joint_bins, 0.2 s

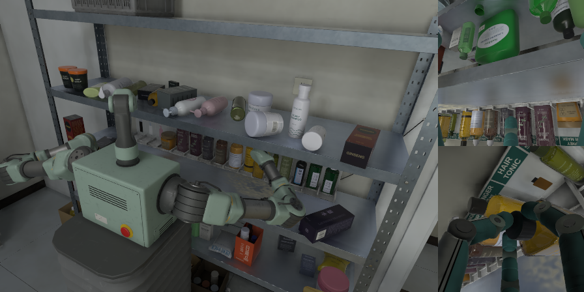R joints 62 45 -51 103 54 -66 -122, 700 -228 1159, 88 23 -41, -40 -9 -91, 19, tips 0 -6 146, 20 9 150, -22 11 150. L joints -47 66 50 139 102 -83 -34, 326 394 1026, 46 -24 -85, 2 96 -27, 142, tips 0 82 147, 71 -41 147, -71 -41 147. Torso joints 452. Base. Camera -489 -539 1766, 81 38 -44, 45 -89 5

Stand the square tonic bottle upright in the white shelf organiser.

133 122 125 112 131 132 119 8 128 128 128 128 128 128 128 128 128 128 128 128 128 128 128 128 255 128 128 128 128 128 128 128 128 128 128 128 128 128
